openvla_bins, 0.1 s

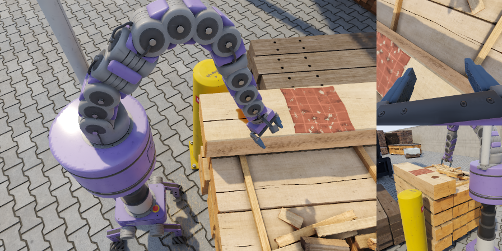R 317 37 989, 53 54 65, -66 74 -7, 94. Base. Camera 1978, -2 -56 -83

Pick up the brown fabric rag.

135 111 143 125 118 116 255 128 128 128
